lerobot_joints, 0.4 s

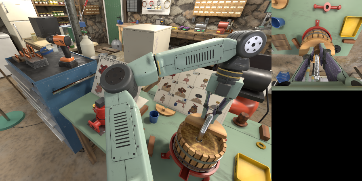R joints -41 110 70 100 55 112 -57, 620 -99 238, -20 5 -98, -22 -98 0, 16. Torso joints 598. Base. Camera 237 33 564, 75 31 -58, 38 -92 0
{"j1.pos": -40.6, "j2.pos": 110.3, "j3.pos": 70.0, "j4.pos": 99.9, "j5.pos": 55.4, "j6.pos": 111.7, "j7.pos": -56.7, "grip.pos": 13, "t1.pos": 597.5, "forward.pos": 0.0, "left.pos": 0.0, "turn_left.pos": 0.0}

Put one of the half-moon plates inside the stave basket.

{"j1.pos": -42.0, "j2.pos": 108.7, "j3.pos": 70.7, "j4.pos": 103.6, "j5.pos": 55.6, "j6.pos": 109.9, "j7.pos": -58.0, "grip.pos": 0, "t1.pos": 597.5, "forward.pos": 0.0, "left.pos": 0.0, "turn_left.pos": 0.0}
